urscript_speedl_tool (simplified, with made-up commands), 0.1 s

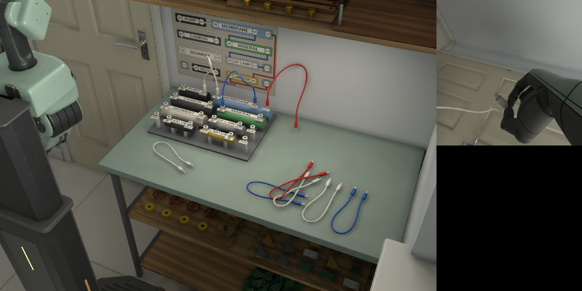R -771 874 1566, 58 47 66, -75 0 66, 0, tips 23 46 130, 26 64 130, 8 54 75, -14 52 67. Base. Camera 1249, -3 65 76, 100 4 0

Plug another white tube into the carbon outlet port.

speedl(in_tool([-0.013, -0.027, 0.030, 0.00, 0.00, 0.00]), a=5)
rq_move(254)
set_thumb([0.000, 0.000, 0.000])
set_index([0.000, 0.000, 0.000])
set_middle([0.000, 0.000, 0.000])
set_ring([0.000, 0.000, 0.000])
set_base([0.000, 0.000, 0.00])
